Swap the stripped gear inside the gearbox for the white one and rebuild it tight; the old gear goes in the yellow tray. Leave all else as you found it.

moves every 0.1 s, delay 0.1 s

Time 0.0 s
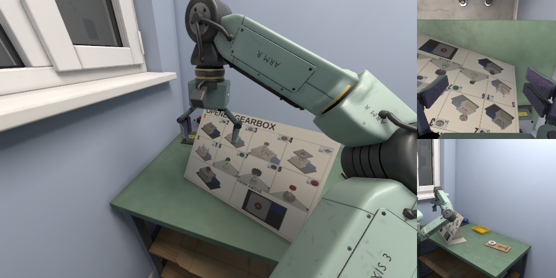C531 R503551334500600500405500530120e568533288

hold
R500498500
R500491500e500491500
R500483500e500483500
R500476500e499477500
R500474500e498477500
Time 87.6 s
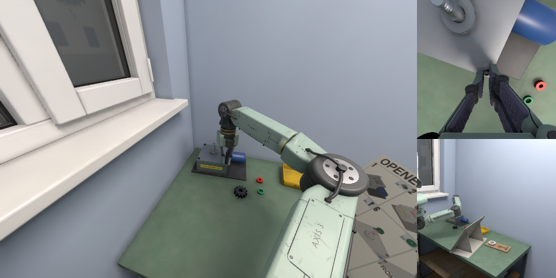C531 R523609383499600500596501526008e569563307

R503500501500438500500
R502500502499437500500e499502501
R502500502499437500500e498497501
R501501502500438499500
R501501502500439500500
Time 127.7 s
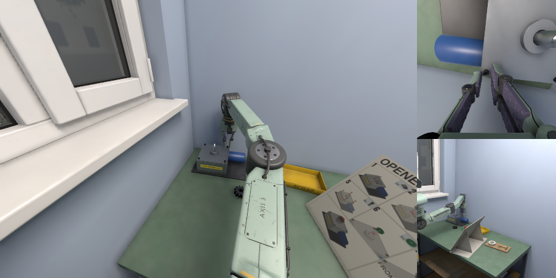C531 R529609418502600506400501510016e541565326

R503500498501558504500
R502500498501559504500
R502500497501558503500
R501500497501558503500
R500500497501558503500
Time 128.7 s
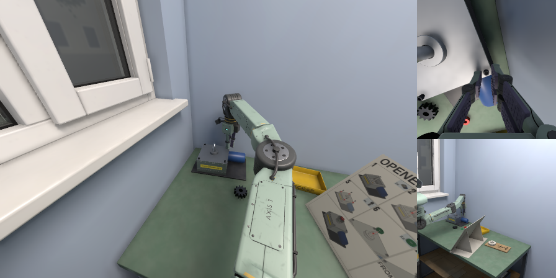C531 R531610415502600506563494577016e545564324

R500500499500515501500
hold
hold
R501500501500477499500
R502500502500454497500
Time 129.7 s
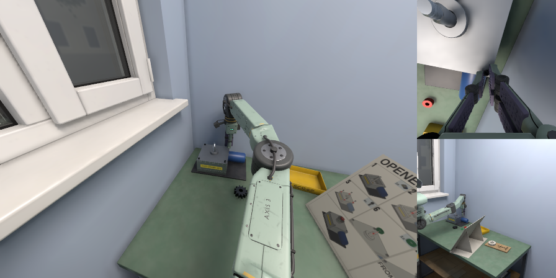C531 R531609416501600506488494599008e544564325

R499500503499441496500
R499500503499442496500
R498500503499442497500
R498500502499443497500
R497500501500445497508
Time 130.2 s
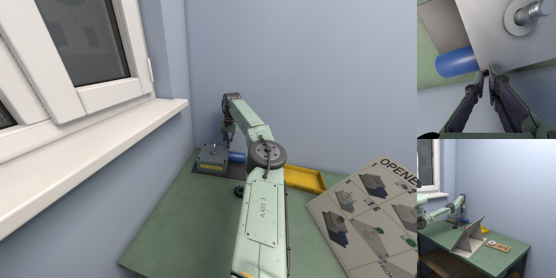C531 R530609418502600505413499549008e541565326

R498500501500464498500
R499501501500485499500
hold
R500500500
hold
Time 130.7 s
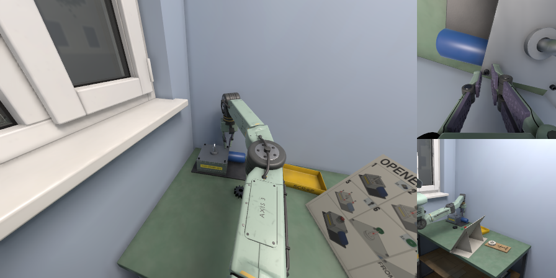C531 R529609418502600506400502497016e540565326

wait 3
R501500499500523501500
R502500499501546503500
R503500499501556503500
R503500499501558503500
R502500498501558503500
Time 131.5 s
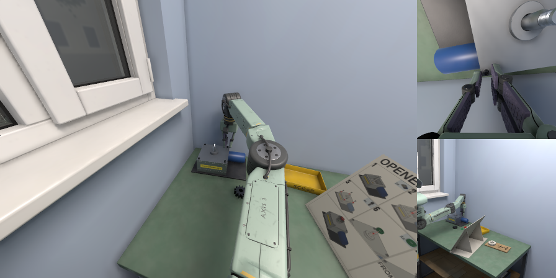C531 R530609418502600506407499538016e541565326

R502500497501559504500
R502500497501558504500
R501500497501558503500
R500500497501558503500
R499500497501558503500
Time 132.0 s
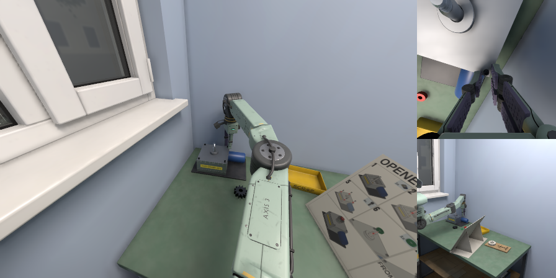C531 R531609416502600506496494600016e543564325

R499500497501558503500
R498500498501554503491
R498500498501536502500
R499500499501515501500
hold
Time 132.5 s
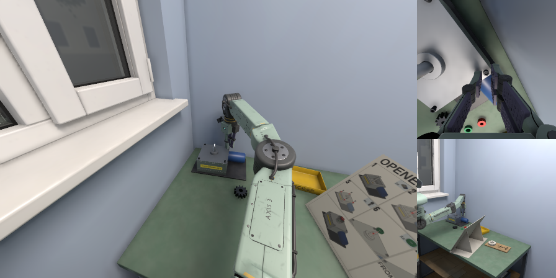C531 R530609415502600506577495564013e545563324

hold
hold
hold
hold
R501500501499477499500
R502500502499454497500
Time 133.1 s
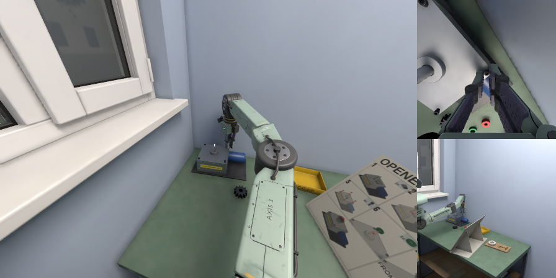C531 R530609415502600506577495563009e546563324

R502500503499444497500
R501500503499442497500
R501500504499441496500
R500500504499441496500
R499500503499443497500
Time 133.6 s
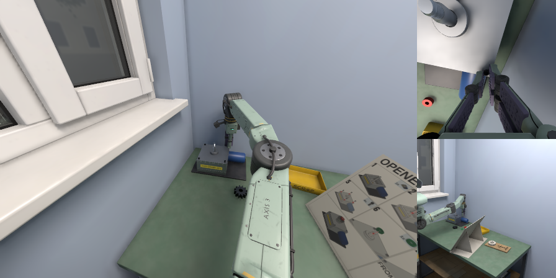C531 R531609416502600506497494600008e543564325

R499500503499442497500
R498500503500442497500
R498500502500442497500
R497501502499443497500
R497501501499446496508
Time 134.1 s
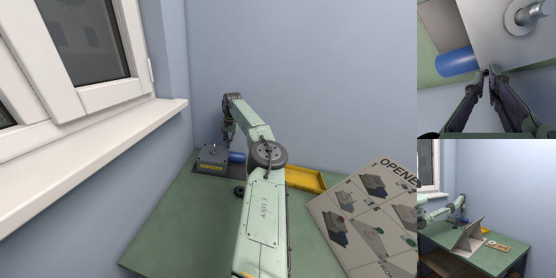C531 R530609418501600506408499540008e541565326

R498501501500463497500
R500500500500484499500
hold
hold
hold
